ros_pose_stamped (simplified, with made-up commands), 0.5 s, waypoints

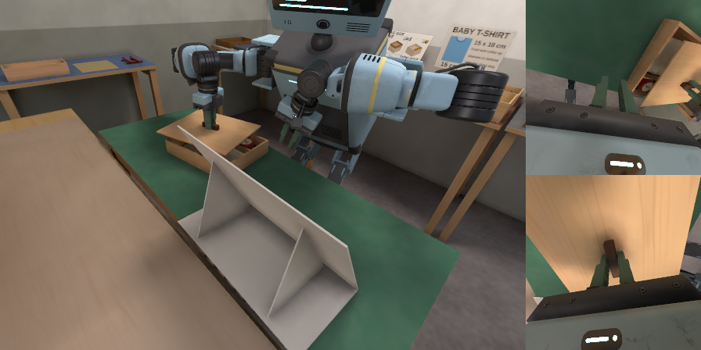R 417 -250 880, 0 -1 -100, -99 -17 0, 16. L 408 59 921, -9 -32 -94, 15 -94 31, 20. Base. Camera 1010 393 1286, -67 -46 -58, -59 80 5
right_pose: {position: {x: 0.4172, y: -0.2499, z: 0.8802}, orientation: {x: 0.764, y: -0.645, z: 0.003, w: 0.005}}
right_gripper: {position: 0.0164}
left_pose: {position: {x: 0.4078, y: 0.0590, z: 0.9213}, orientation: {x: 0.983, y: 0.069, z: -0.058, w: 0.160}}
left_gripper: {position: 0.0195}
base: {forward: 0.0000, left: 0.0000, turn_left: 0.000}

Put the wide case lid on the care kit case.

right_pose: {position: {x: 0.4216, y: -0.2178, z: 0.8727}, orientation: {x: 0.709, y: -0.705, z: 0.005, w: 0.002}}
right_gripper: {position: 0.0000}
left_pose: {position: {x: 0.4075, y: 0.0589, z: 0.9213}, orientation: {x: 0.983, y: 0.069, z: -0.058, w: 0.161}}
base: {forward: 0.0000, left: 0.0001, turn_left: 0.000}
